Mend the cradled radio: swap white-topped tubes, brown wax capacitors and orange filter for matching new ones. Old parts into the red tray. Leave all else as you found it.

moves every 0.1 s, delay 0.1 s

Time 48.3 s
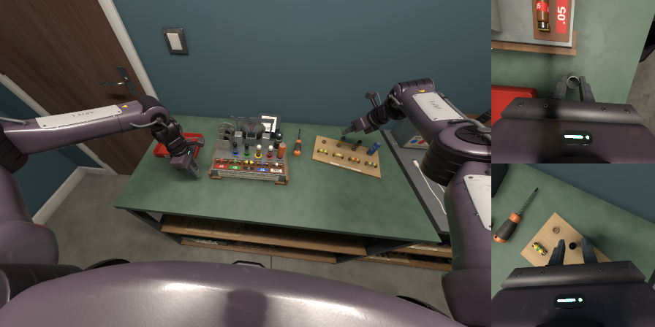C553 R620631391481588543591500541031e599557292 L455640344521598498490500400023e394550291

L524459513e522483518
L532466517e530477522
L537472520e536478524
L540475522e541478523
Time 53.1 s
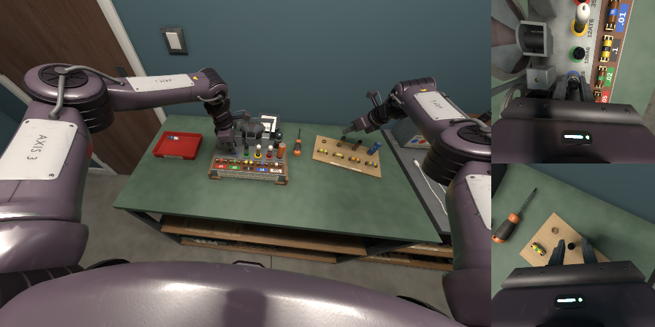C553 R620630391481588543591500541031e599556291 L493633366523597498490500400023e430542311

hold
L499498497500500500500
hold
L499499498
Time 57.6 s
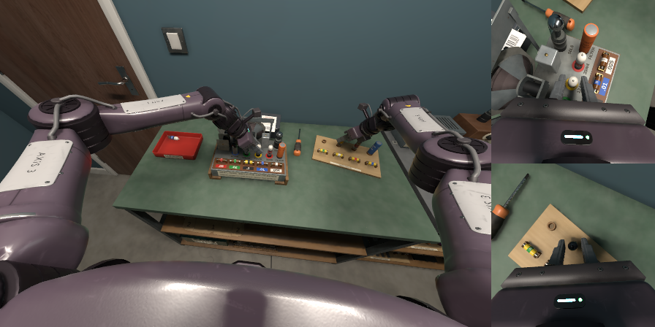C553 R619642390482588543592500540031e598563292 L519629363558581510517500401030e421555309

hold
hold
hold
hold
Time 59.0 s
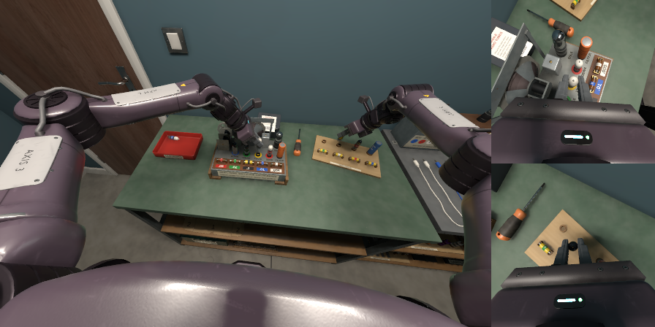C553 R612632389480588542590499544017e606558287 L519618363558581510517500401017e420551309

R452482487500490500500 L489455501501501503500
R451482487500489500500 L479464503501501506500
R451481487500489500500 L465481504501501510500
R452482487499490500500e497490504 L453498506501502513500
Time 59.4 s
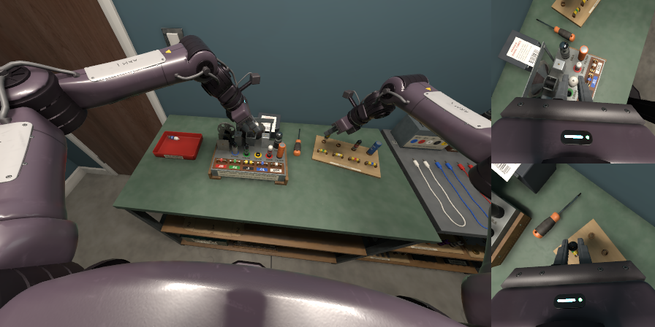C553 R591625383473588539581499558017e613555282 L513601365553584511516502401017e419541308

R453482487499490500500 L447510508501502515500e498487496
R452481487500489501500 L445516508502502516500e500488497
R452481487500489501500 L445518508502502516500e500492498
R454482487500490500500 L446518507502502516500e501495499
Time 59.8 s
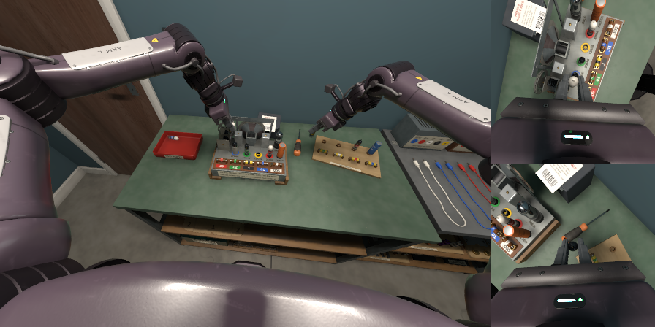C553 R570617378467588533571500570017e613550282 L489606368532594511512507401017e417534305

R454482487500490500500 L446517507502502517500e502496500
R453482487500489500500 L445517508502502517500e503498501
R453481487500489500500 L446517508502502516500e503499501
R454482487500490500500 L446517508502502516500e503500501
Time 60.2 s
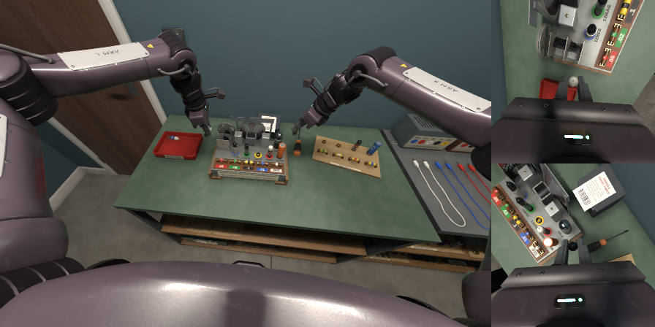C553 R550609373462588528559499581017e609547285 L465614372508599513506512401017e415533304

R454482487500490500500 L446516508502502516500e503502502
R454484487500490500500 L447515507502502516500e504503503
R455492486499490500500 L447515507502502516500e504503503
R458501487500490501500 L447515508502502516500
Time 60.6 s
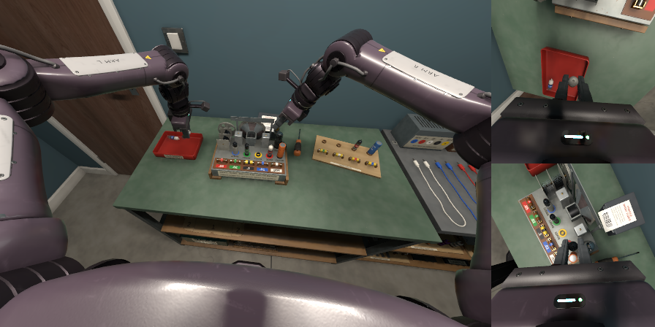C553 R529602367459589521545500589017e602543290 L441622376485598515499515401017e415533304

R467517491500492501500 L446515508502502516500
R478532493500495500500 L448515508502502516500
R489540495500497500500 L455516507502501514500
R497540497 L465518505502501512500e500522504
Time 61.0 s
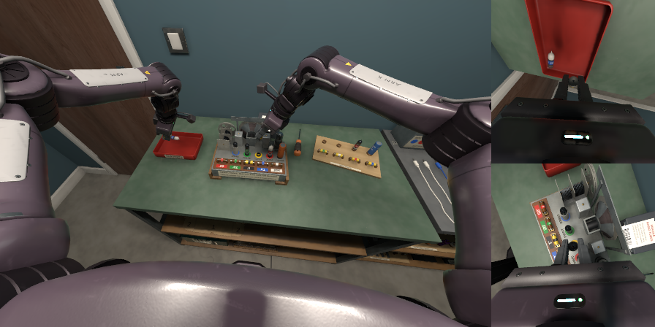C553 R516612364457589516536500593017e595547295 L418629380463591518492517402017e416536305

R501531499 L479518501502501507500e498525505
R502520499 L491517499501500503500e502518504
R501509498 L499509499
hold
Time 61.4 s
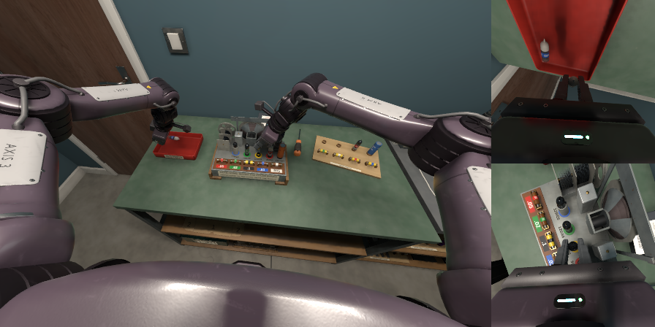C553 R516625363457589516535500594017e594554295 L409637381455587520490517402017e415544305

L502499498
hold
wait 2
L502498499
hold
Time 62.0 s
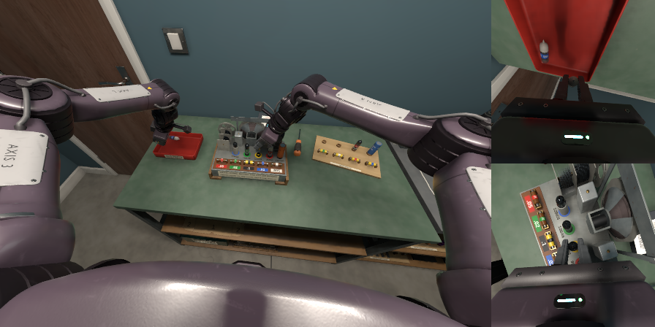C553 R516625364457589516535500594017e594554295 L409638381455587520490518402017e415544306

R500499498 L502498498
hold
hold
hold
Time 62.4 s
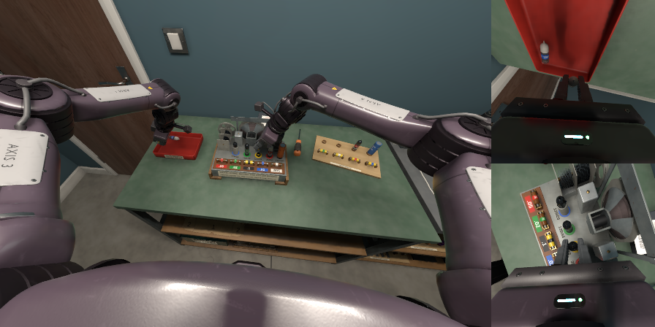C553 R515625363457589516535500594017e594554295 L410637381455587520490518402017e415544306

R503499499 L501505499
R505498500 L501511499e505513504
R505498500 L501518499e504520504
R503500499 L500522499500501500500
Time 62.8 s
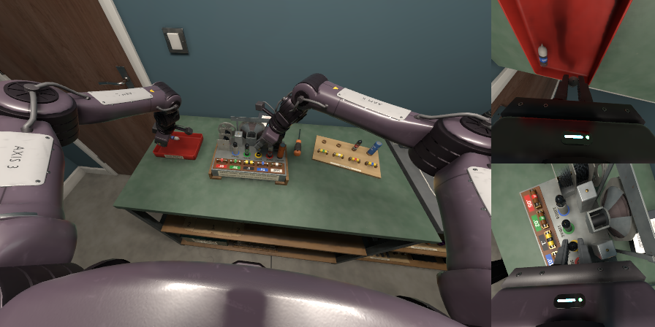C553 R516624364457589516535500594017e594554295 L410641382455587520490517402017e415546306

R501503499 L500519499
R500506498 L500513499500500500510
R501507498 L501506499500500500509
R501507498
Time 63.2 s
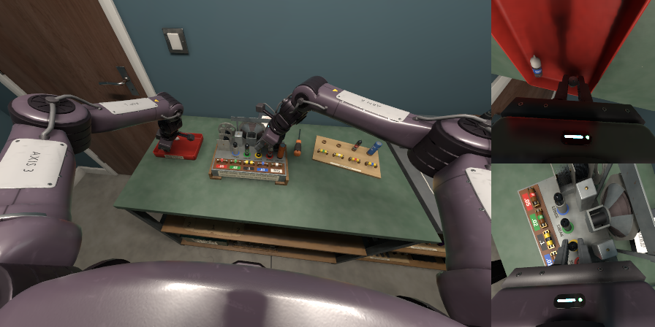C553 R517627364457589516535500594017e594555295 L409649382455587520490517402017e416552307

R501507499
R500507499 L500498498
R500508498
R500509499 L500497499
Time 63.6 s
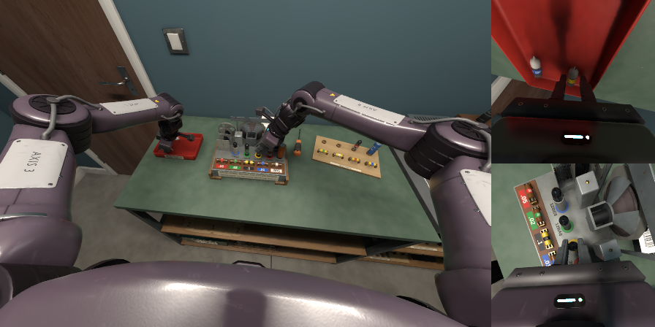C553 R517630364457589516535500594017e594556295 L409649382455587520489517402026e416553307

R501513499 L500490499
R501517499 L501482500
R501518499 L500471500
R500516499 L500463501
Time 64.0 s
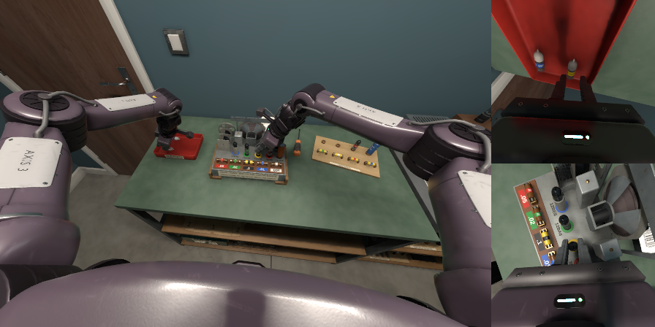C553 R517630365455588517535500594017e594557297 L409643383455587520489517402026e416551308

R500511499 L501467501
R500506499 L500478501
R500502498 L500489500
R500498498
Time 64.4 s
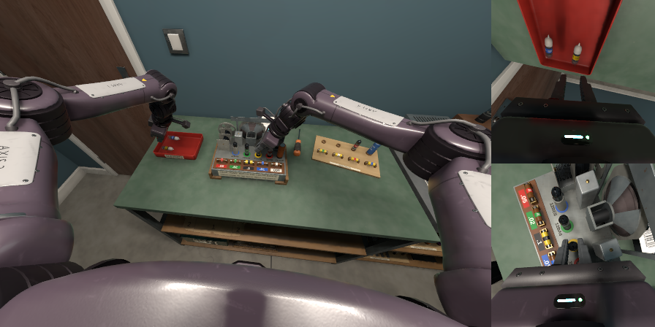C553 R517630365456588516535500594017e594557296 L409631383455587520489517402026e413544306

hold
hold
hold
hold
R500498499500500499511
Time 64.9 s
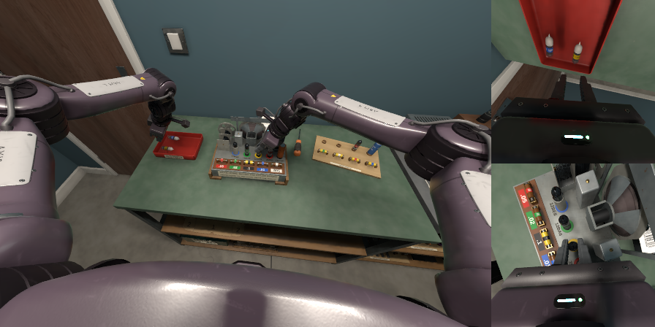C553 R517630364456588516535500594017e594557295 L409630382455587520489517402026e412543304

hold
hold
hold
hold
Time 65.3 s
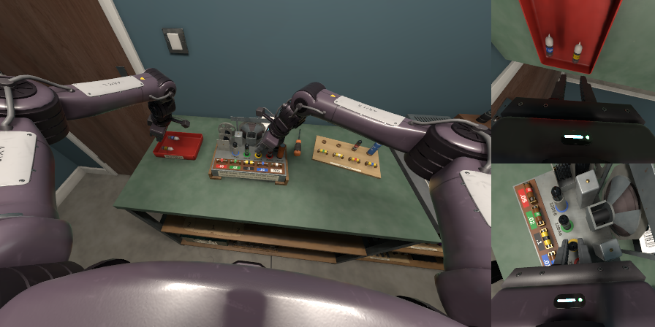C553 R517630364456589516535500594019e594557295 L409631382455587520489517402026e412543304

R501499498
R501495498 L505498498500500499504
R501487498 L513496497500499497500
R503475499500501500500 L524494495500499495500e508497504
